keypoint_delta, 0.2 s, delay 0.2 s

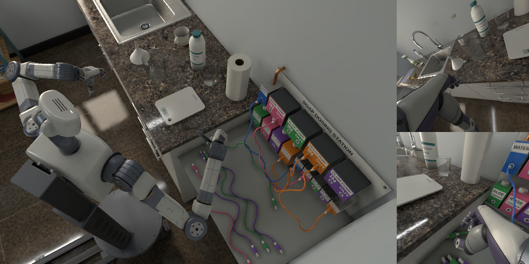R 12 1280 691, -38 88 28, 59 -1 81, 16, tips 15 25 124, 15 69 126, 6 43 74, -10 40 66, -21 39 59. L -526 1104 903, 0 100 0, -46 0 -89, 96, tips 15 12 123, 21 -106 124, 4 -106 125, -13 -107 122, -28 -104 102. Base. Camera 1375, -4 87 50, 100 4 0

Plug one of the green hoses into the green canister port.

R483538520511508481499509478t500500500i500500500m500500500l499500499
